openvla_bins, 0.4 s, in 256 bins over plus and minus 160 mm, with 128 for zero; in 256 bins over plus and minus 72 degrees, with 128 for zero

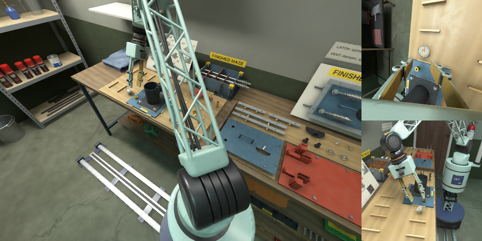R -311 -251 1010, -22 89 41, 50 -25 83, 66. Base. Camera 678, 0 -67 -74

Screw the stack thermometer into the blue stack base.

120 115 143 135 69 113 95 128 128 128
